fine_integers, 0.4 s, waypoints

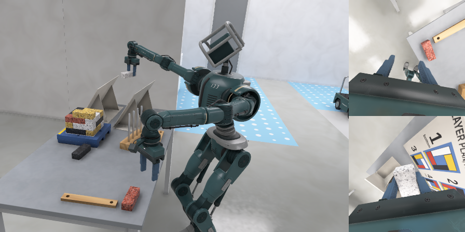R 323 -748 306, 1 -1 -100, -49 87 -1, 45. L 606 418 226, 0 0 -100, 25 -97 0, 63. Base. Camera 926 1214 794, -42 -83 -37, -90 42 8
32293,-74812,30578,-7914,30277,-154,4486,60629,41793,22604,-31137,-3891,54,6287,0,0,0

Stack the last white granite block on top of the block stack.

32394,-74704,30776,-7914,30264,-162,3497,60690,41859,22503,-31133,-3873,42,6287,6049,2622,2086
